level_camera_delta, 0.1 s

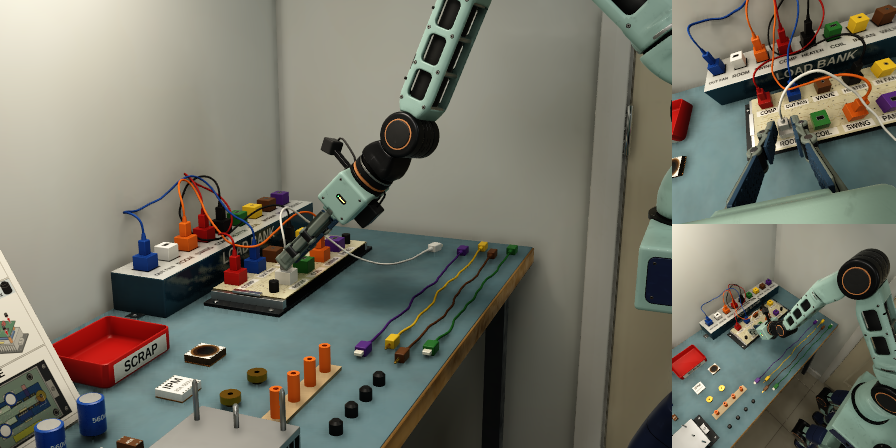R -73 405 1298, -63 72 29, 42 0 91, 26. Base. Camera 479, 0 27 96, 100 1 0

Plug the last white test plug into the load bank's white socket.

R501498499500500500501 B500500500
